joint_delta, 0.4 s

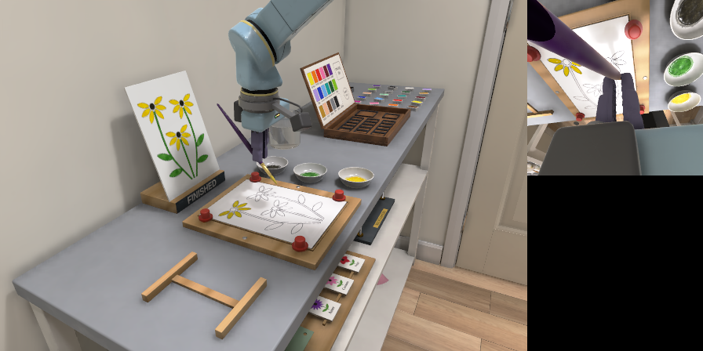R joints -35 52 -39 85 21 60 -31, 648 128 90, 7 -1 -100, 1 -100 1, 7. Torso joints 503. Camera 304 664 355, 48 -76 -44, -86 -51 -5

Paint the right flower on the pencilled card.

R500495500512501494497493
